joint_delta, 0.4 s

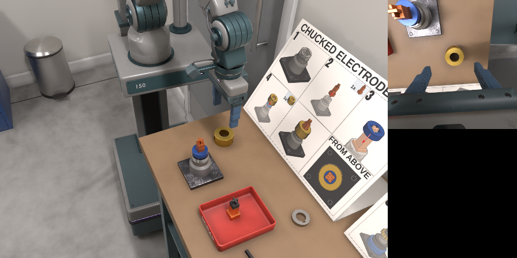R joints -6 21 6 106 -3 53 -82, 525 92 116, 0 0 -100, -100 -9 0, 82. Torso joints 529. Base. Camera 1122 -184 712, -67 22 -71, 31 95 -1

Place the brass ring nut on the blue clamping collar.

R495543501539492419513500 B500500500
